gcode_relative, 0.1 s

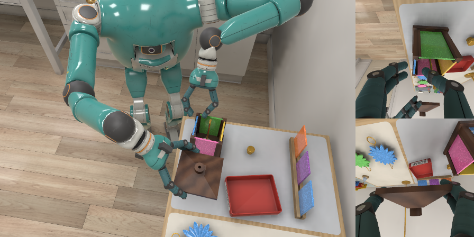R 715 22 977, 29 66 -69, -92 40 0, 110, tips 0 -65 145, 12 60 146, -12 63 147. L 499 101 936, 51 -23 -83, 40 92 0, 28, tips 0 23 146, 12 -22 147, -12 -22 147. Base. Camera 1018 -67 1691, -55 11 -83, 17 98 1

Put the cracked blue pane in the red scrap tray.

T1 G91 G1 X0.0 Y0.0 Z0.0 A0.0 B0.0 C0.0 S94.8
T2 G91 G1 X2.3 Y-1.8 Z-7.0 A0.0 B0.0 C0.0 S18.3
